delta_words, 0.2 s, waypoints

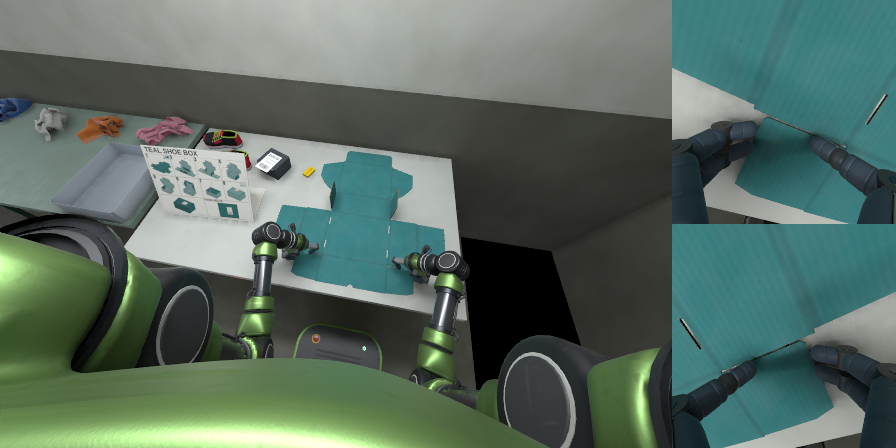R 279 858 278, -3 100 8, 86 7 -50, 55, tips 0 -36 132, 12 34 134, -12 38 135. L -138 857 355, 6 100 6, 98 -7 16, 54, tips 0 35 133, 12 -34 134, -12 -38 135. Base. Camera 1648, 0 86 50, 100 0 0

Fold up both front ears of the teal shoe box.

R left 2 up 12 tipaway 0 close 3t500500500i500500500m500494499 L right 2 up 13 tipaway 0 close 2t500500500i500501500m500505499 B500500500
